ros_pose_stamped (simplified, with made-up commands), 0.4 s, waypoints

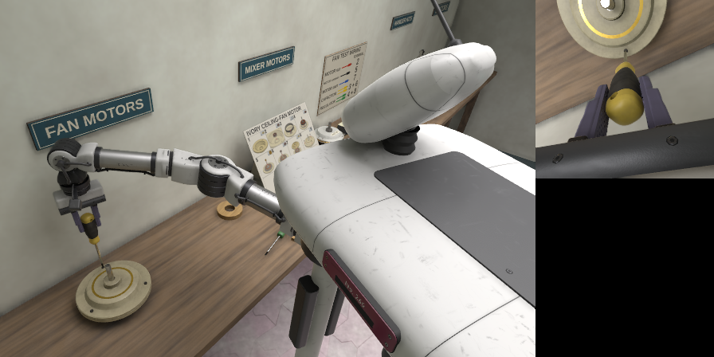R 664 532 228, 0 -1 -100, -17 98 -1, 33. Base. Camera -200 433 919, 73 -38 -57, -43 -90 5
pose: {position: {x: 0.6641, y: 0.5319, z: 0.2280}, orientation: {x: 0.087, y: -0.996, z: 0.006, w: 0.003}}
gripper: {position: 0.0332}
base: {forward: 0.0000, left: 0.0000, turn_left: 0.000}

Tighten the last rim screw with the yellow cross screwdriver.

pose: {position: {x: 0.6665, y: 0.5326, z: 0.2200}, orientation: {x: -0.039, y: -0.999, z: 0.007, w: -0.001}}
gripper: {position: 0.0236}
